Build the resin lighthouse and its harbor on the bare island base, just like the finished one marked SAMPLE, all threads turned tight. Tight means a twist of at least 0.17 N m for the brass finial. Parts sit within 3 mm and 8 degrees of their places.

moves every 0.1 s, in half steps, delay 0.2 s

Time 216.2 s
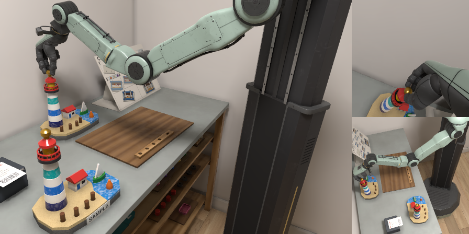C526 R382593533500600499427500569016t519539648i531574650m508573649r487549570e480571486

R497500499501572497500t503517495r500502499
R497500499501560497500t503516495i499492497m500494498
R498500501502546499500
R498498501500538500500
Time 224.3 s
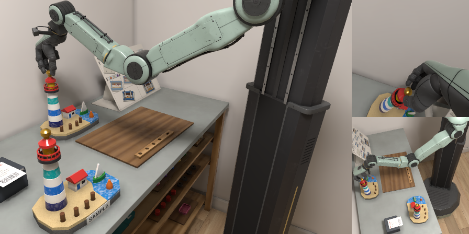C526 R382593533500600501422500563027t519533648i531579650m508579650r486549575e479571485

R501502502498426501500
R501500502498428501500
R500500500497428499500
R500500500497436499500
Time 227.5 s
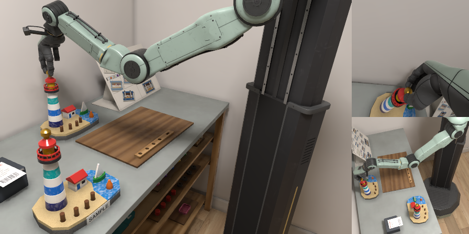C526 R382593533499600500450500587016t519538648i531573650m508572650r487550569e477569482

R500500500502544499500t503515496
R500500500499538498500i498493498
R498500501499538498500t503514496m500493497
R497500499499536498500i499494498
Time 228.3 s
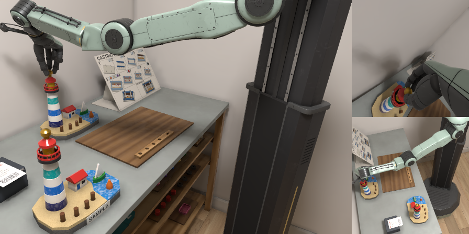C526 R381593533500600500517500599016t519538648i531573650m508572650r486552567e463544478

Rt503516495i498493498
Rt502510497i499496499m500495498
R500500500500496500500t500502500i500499500m500499500
R500500500500490500500t500499500i501500500m500501500
R500500500500476500500i500501500
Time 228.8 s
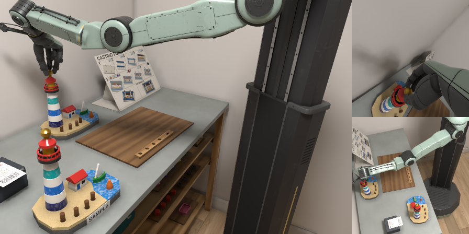C526 R381593533500600500516500599016t519538648i531573650m508573650r486552567e463544478

R500500500500464500500t500499500m500501500
R500500500500454500500i500501500m500501500
R502500499500446500500t500497500i500504500m500504500
R502500499500442500500t500496500m500505500
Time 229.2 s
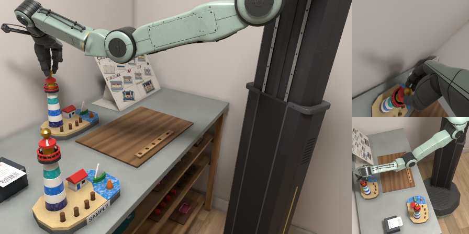C526 R381593533500600500499500600020t519535649i531574650m508574650r486552567e467554478

R502500499500436500500t500497500i500504500r500499501
R501500502498430501500t500499500r500498506
R501502502498428501500r501497508
R501502502500426500500r501497508
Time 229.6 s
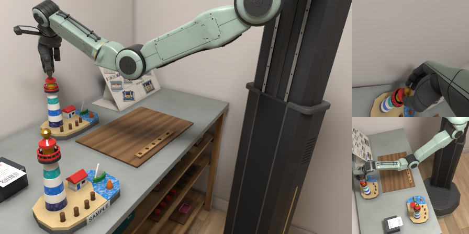C526 R381593533500600501455500589028t519532649i531578650m508579650r486552567e475567481

R501500502500426500500i499500500r500499506
R501500502498426501500r500500504
R501500502498426501500r500500503
R501500502498426501500
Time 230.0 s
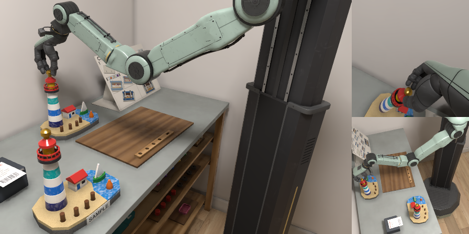C526 R381593534500600501414500551029t519532649i531579650m508579650r487548577e481571488

R500500500497428499500r500500501
R500498500497432499500
R500498500497444499500
R503500501498458501500
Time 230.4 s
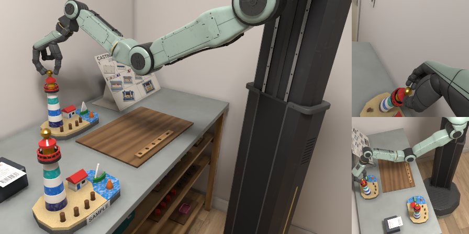C526 R381593534500600501400500496029t519532649i530579650m508579650r487548580e481564497

R502500499498464501500
R500500500497466499500
R500498500499468498500
R500498500500480500500
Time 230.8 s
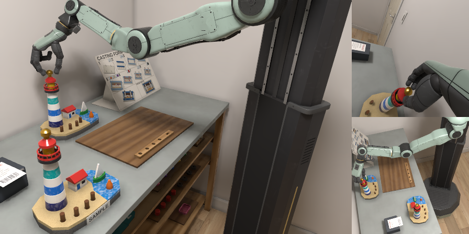C526 R382593534500600501408500460029t519532649i530579650m508579650r487548580e478553503

hold
hold
hold
hold
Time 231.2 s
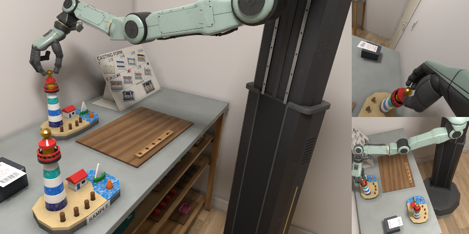C526 R381593534500600500415500447029t519532649i530579650m508579650r487548580e476543506

R500500500500502500500t501504500i500496500m500496500
R500500500500504500500t501505500i500495500m500494500
R502500499500508500500t500505500i500495500m500494500
R502500499500512500500t500504500i500496500
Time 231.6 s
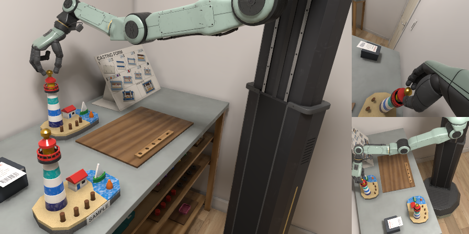C526 R381593534500600500415500448025t519534649i530577650m508577650r487548580e476544506

R502500499500524500500t501504499i500497499m500498499
R501500497500538500500t502513496i499493497m500493496r500500497
R499500498500550500500t503521493i498490496m500490495r500500496
R500500500500558500500
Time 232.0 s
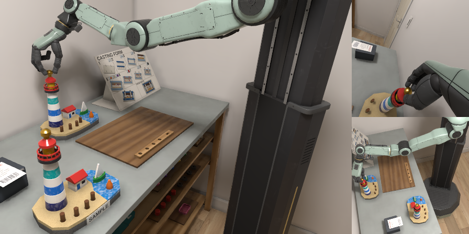C526 R381593534500600500410500457019t519537649i531574650m508574650r487548580e477550504

R499498498500562500500t503522493i498490497m499490496r500500496
R499498498500564500500t503522492
R499500498500568500500r500500497
R499500498502572499500r500501497
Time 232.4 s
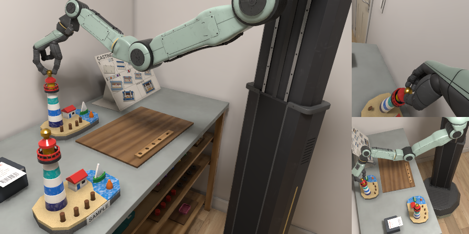C526 R382593534500600500400500499016t519538648i530573649m508573649r487548575e481565497

R499498498502574499500
R499500498502576499500t503521493r500501497
R498500501502576499500
R498498501501576497500t503520493r500501497
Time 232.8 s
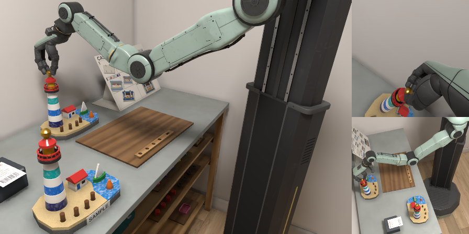C526 R382593533499600499414500551016t519539648i530574650m507573649r487549571e481571488

R498498501501574497500
R498500501501572497500
R500498500502560499500t503519494m500492497r500501499
R500498500502544499500
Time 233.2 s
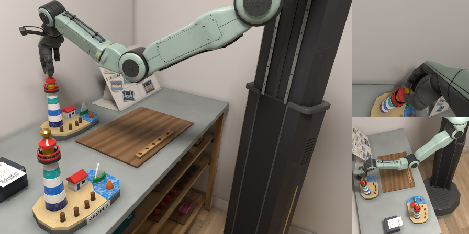C526 R381593533499600500457500590016t519538648i530573650m507572649r487550568e475567481

R500498500499538498500
R500500500499538498500i499491497m500492496
R498500501500536500500
R500498500500532500500t503519494
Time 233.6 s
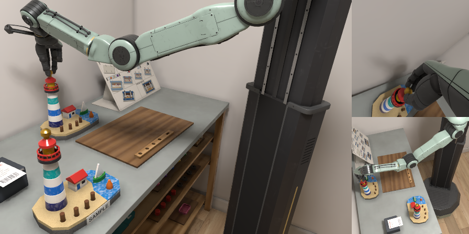C526 R381593533500600500494500600016t519538648i530573650m507572649r486551567e468556479

hold
R500498500500504500500
R500498500
hold
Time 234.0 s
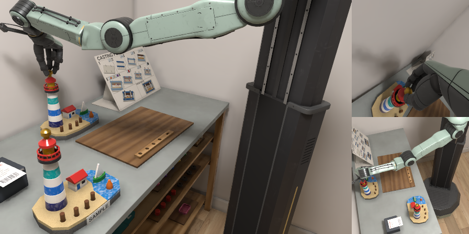C526 R381593533500600500516500599016t519538648i531573649m508572649r487551567e463545478

Rt502513496i499494498m500494498
R500498500500496500500t500503499i500499499m500499499
R500498500500490500500t500499500i500501500m500501500
R500500500500476500500
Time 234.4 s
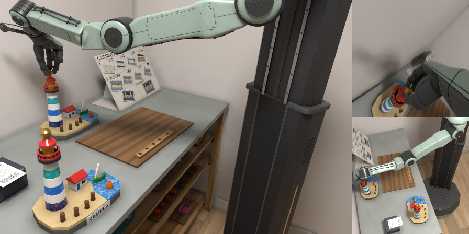C526 R381593533500600500516500599016t519538648i531573649m508572649r487551567e463545478

R500500500500464500500t500499500i500501500m500501500
R502500499500454500500i500501500m500501500
R503500501500446500500t500497500i500504500m500504500
R501500502500442500500t500497500i500503500
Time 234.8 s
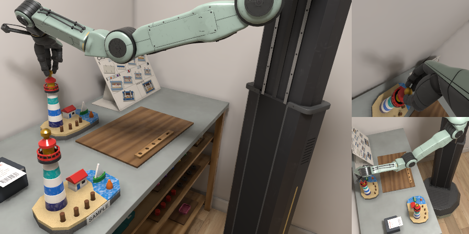C526 R381593533500600500499500600020t519536648i531575650m507574649r487551567e467554478

R500500500500436500500
R502502499500430500500i500501500m500502500r500498505
R503502501500426500500r500497508
R501500502498426501500i500501500r500498509
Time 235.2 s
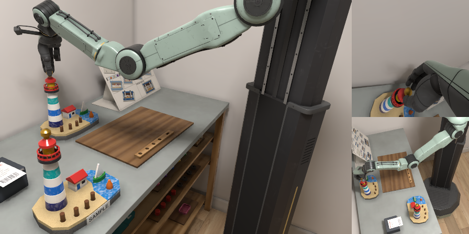C526 R381593533500600500455500589026t519533648i531578650m508578649r487551567e475566481

R501500502498426501500m501501500r500499507
R500500500498426501500
R500500500497426499500r500500503
R500500500497426499500
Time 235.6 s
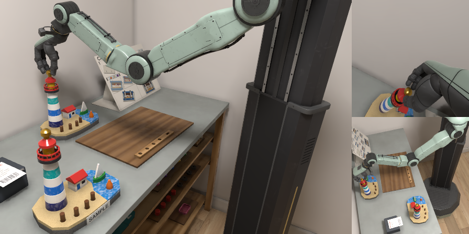C526 R382593534500600501410500544028t519533648i531579650m508580649r487548578e481571490

R501500502498428501500
R501500502498432501500
R500500500497446499500
R502500499497458499500
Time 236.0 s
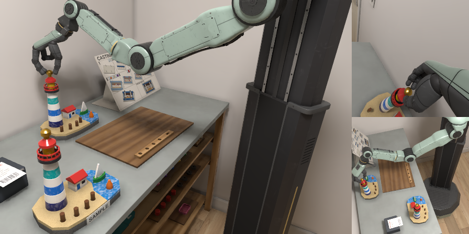C526 R381593534500600501400500496028t519533648i531579650m509580649r487548580e481564497

R502500499498464501500
R500500500500466500500
R500500500499468498500
R500498500500480500500
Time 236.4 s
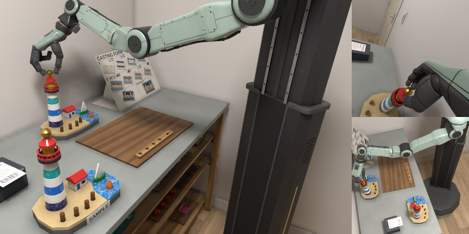C526 R381593534500600500408500461028t519533648i531579650m509580649r487548580e478553504

hold
hold
hold
Rm500499500
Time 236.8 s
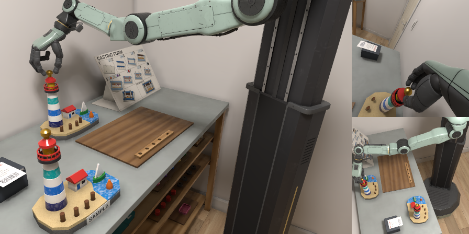C526 R381593534500600500415500447028t519533648i531579650m509580649r487548580e476543506

R500500500500504500500t500503500i500496500m500496500
R500500500500508500500
R502500499499512498500t500503500i500496500m500496500
R501500497498524501500t500503500i500496500m500496500
R499500498500538500500i500499500
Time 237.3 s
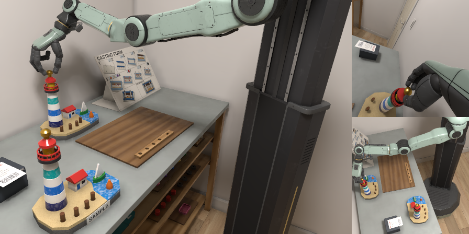C526 R381593534500600500413500451022t519535648i531576650m508576649r487548580e476547505

R502502499500550500500t501502500m500499500
R502500499500558500500t502511497i499495499m499495498r500500497
R501500497500562500500t503520494i498490497m499491496r500500496
R499500498500566500500t503523492i498489496m499489495
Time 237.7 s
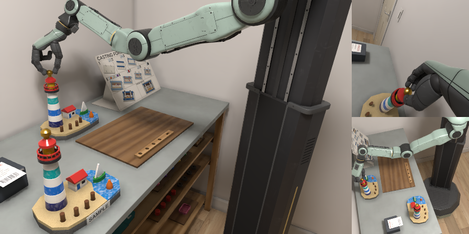C526 R381593534500600500403500475020t519536648i531575650m509574650r487548580e479558501

R499500498500568500500t503523492i498488496m499489495r500500496
R499498498502572499500
R499498498502574499500r500500497
R499498498502576499500r500501497
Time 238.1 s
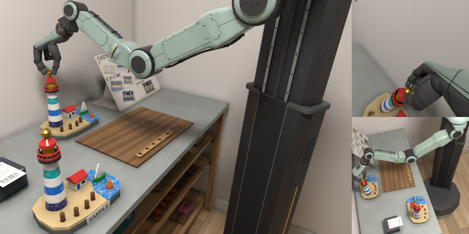C526 R382593534500600499403500525016t519539648i531573649m508573649r487548575e482569493

R499498498502576499500
R497498499501574497500r500501497
R498498501501574497500
R498498501502572499500r500501497
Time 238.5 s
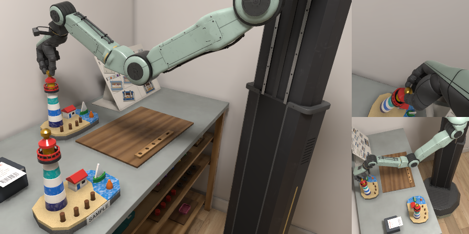C526 R382593533499600499433500574015t518539648i531573650m507572649r487549571e479571484

R500498500502560499500
R500498500501544497500
R498498501501538497500t504522493m500491496r500501499
R498498501500536500500
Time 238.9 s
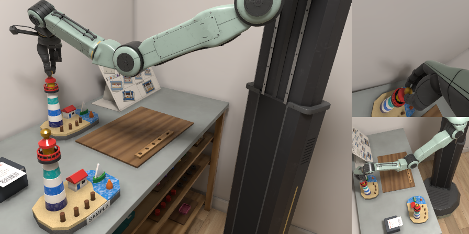C526 R381593533499600500480500598015t518539648i531573649m507572649r487550568e471561479

R498498501500536500500
R500498500499532498500t504521494i498490497
R500498500499518498500t504520494m501491497
Rm501492497
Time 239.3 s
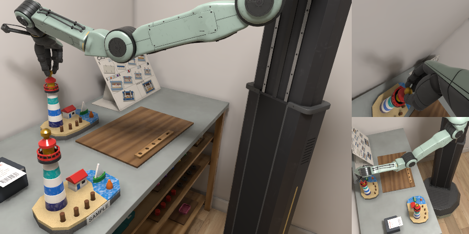C526 R381593533499600500508500600015t518538648i531573649m507572649r486551567e465549478

Rt503518494i498491497m500492497
Rt503517495m499492497
Rt502511497i499494498m500495498
R500500500500496500500t500503500i500499500m501499500
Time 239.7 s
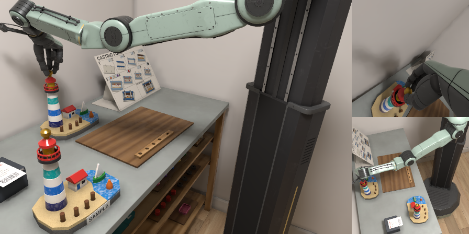C526 R381593533500600500517500599016t519538648i531573650m508573649r486551567e463544478

R500500500500490500500t500499500i500501500m501500500
R500500500500476500500m500501500
R500500500500464500500i500501500m500501500
R500500500500454500500t500500499i500501500m500501500
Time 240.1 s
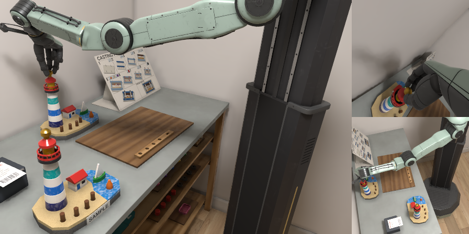C526 R381593533500600500510500599019t519536649i531575650m509574650r486551567e465549478

R502500499500446500500t500497500i500504500m500504500
R503502501500442500500t500496500m500505500
R501502502500436500500m500504499
R501500502498430501500t500499500m500502500r500498505
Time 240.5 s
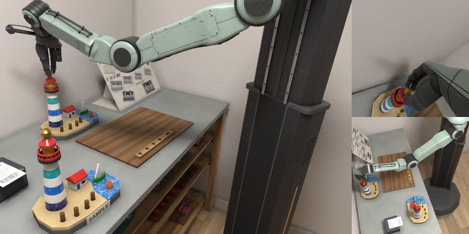C526 R381593533501600500478500598022t519535648i531576650m508576650r486551567e470561479

R502500499498426501500i500501500r500497508
R503500501498426501500r500498509
R501500502498426501500t501500500r500499507
R500502500498426501500
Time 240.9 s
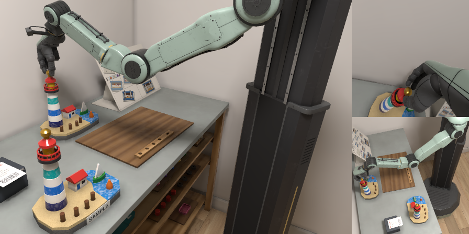C526 R382593533501600501432500573028t519532648i531579650m508580650r487549572e478570484

R500500500498426501500r500500503
R499500503498428501500
R499500503498428501500
R500500500497430499500
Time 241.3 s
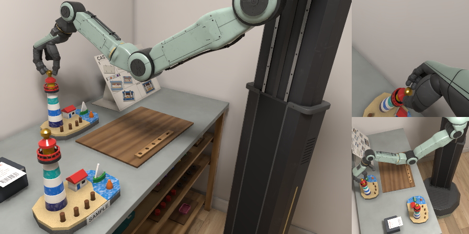C526 R382593534500600501402500517028t520532648i531580650m508580650r487548579e481567495

R502498499497446499500
R502498499498460501500
R500500500498464501500
R500500500499466498500
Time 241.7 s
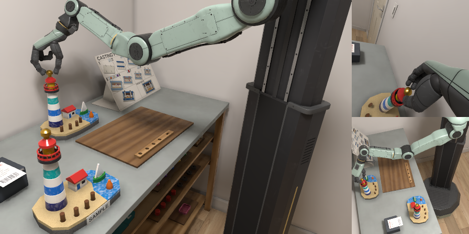C526 R381593534500600501403500474028t520532648i531580650m508580650r487548580e479558501

R500500500499468498500
R500500500500478500500
hold
hold
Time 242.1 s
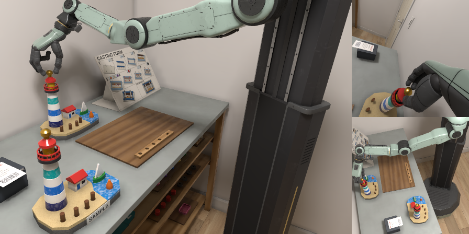C526 R381593534500600500415500448028t520532648i531580650m508580650r487548580e475542506

hold
R502500499500504500500i500498500m500498500
R500500500500506500500t500504500i500495500m500495500
R500500500500506500500i500495500m500495500
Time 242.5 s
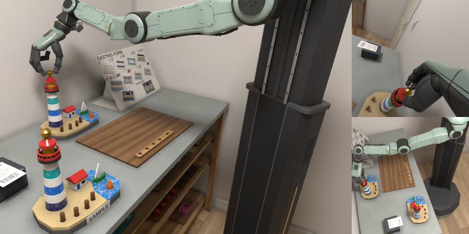C526 R381593534500600500415500447028t520532648i531580650m508580650r487548580e476543506

R502500499500510500500t500504500i500495500m500495500
R501500497500524500500t500503500i500499500
R501500497500538500500t500504500m500499500
R502500499500550500500t501507498i499495498m500496498r500500499
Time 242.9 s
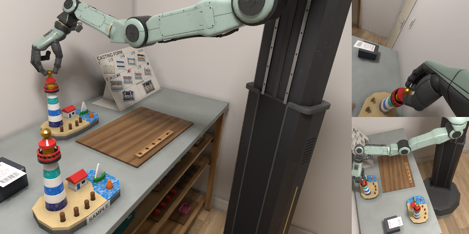C526 R381593534500600500412500452020t520536648i531575650m508575650r487548580e477547505

R500500500500558500500t502516495i498490497m499492496r500500496
R500500500500562500500t503522493i498488496m499488495
R499498498500566500500r500500496
R499498498500570500500t504523492i498488496r500500497
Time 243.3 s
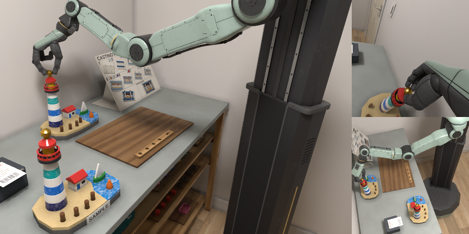C526 R382593534500600500401500486017t519538648i531574650m508573650r487548578e480562499

R499498498500572500500t504522493r500500497
R499498498502574499500t504521493i498489497r500501497
R499500498502574499500t503520494m500491496r500501497
R499500498502574499500t503518494i498490497r500501497
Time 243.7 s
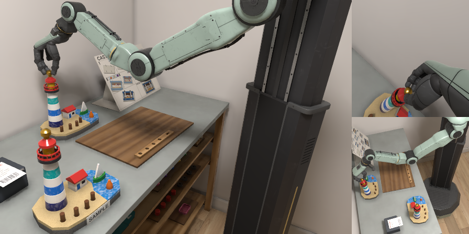C526 R382594534500600499411500545016t519538648i531573650m508572649r487548573e481571488

R499500498502574499500t503516495i498491497m500492497r500501497
R499500498501574497500t503515495i499492497m499493497r500501497
R499500498501572497500t503515496r500501498
R499500498501560497500i499492498r500502499
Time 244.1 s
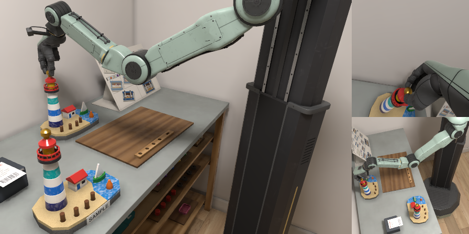C526 R382594534499600500444500583016t519538648i531573650m508572649r487550570e477569482

R499498498501546497500t503516495
R500498500500538500500
R500500500500536500500
R497500499499536498500
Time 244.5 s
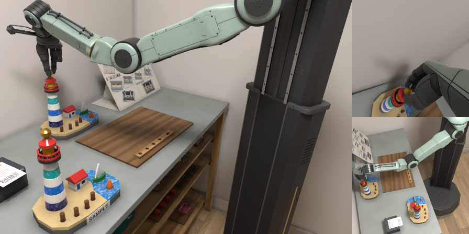C526 R382593533500600500487500599016t519538648i531573650m508572649r486552568e469558479

R500500500499532498500t504514496m500494498
R500498500500518500500
hold
hold
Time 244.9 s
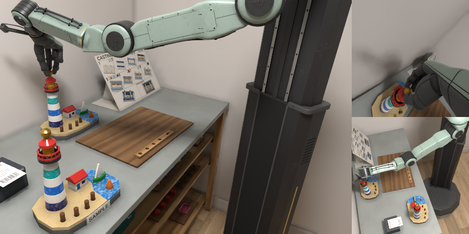C526 R381594533500600500514500599016t519538648i531573650m508572649r486552568e464546479

R500500500500496500500t502509498i499495499m500496499
R500500500500492500500t500502500i500499500m500499500
R498500501500480500500t500499500i500501500m500501500
R498500501500466500500
